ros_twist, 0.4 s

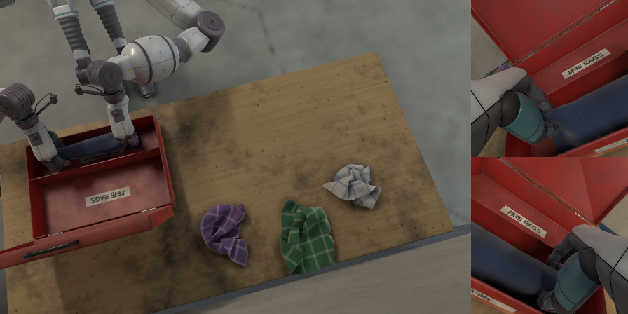R 733 -125 866, 0 -1 -100, 100 -7 0, 37, tips 20 23 153, 30 81 155, 6 81 155. L 744 122 877, 1 0 -100, -100 -2 -1, 0, tips 23 -45 154, 31 -65 155, 8 -63 155. Base. Camera 1279 382 2020, -29 6 -96, 31 95 -4

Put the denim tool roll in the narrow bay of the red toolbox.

right_twist: {linear: {x: 0.001, y: 0.000, z: -0.013}, angular: {x: 0.00, y: 0.00, z: 0.00}}
right_gripper: {position: 0.022}
right_thumb: {thumb_x: 0.000, thumb_y: 0.000, thumb_z: 0.000}
right_index: {index_x: 0.000, index_y: 0.000, index_z: 0.000}
right_middle: {middle_x: 0.000, middle_y: 0.000, middle_z: 0.000}
left_twist: {linear: {x: 0.000, y: 0.000, z: -0.024}, angular: {x: 0.00, y: 0.00, z: 0.00}}
left_gripper: {position: 0.000}
left_thumb: {thumb_x: 0.000, thumb_y: 0.000, thumb_z: 0.000}
left_index: {index_x: 0.000, index_y: 0.000, index_z: 0.000}
left_middle: {middle_x: 0.000, middle_y: 0.000, middle_z: 0.000}
cmd_vel: {linear: {x: 0.000, y: 0.000}, angular: {z: 0.000}}
